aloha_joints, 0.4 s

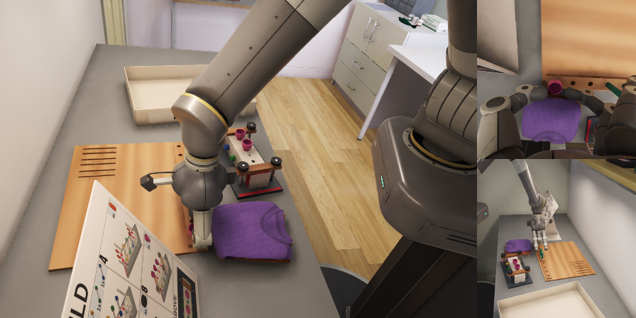R joints -48 40 -31 121 31 34 41, 484 154 52, 1 -2 -100, 46 -89 2, 30, tips 0 -28 157, 30 125 157, 0 26 161, -30 124 157. Torso joints 772. Camera 368 574 588, 10 -77 -62, -96 -23 14
[-0.840, 0.691, -0.548, 2.117, 0.544, 0.587, 0.712, 0.20, 0.000, -0.028, 0.157, 0.030, 0.125, 0.157, 0.000, 0.026, 0.161, -0.030, 0.124, 0.157, 0.772]

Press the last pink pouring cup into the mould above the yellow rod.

[-0.830, 0.701, -0.534, 2.116, 0.560, 0.572, 0.707, 0.20, 0.000, -0.027, 0.158, 0.030, 0.124, 0.157, 0.000, 0.026, 0.161, -0.030, 0.124, 0.158, 0.772]
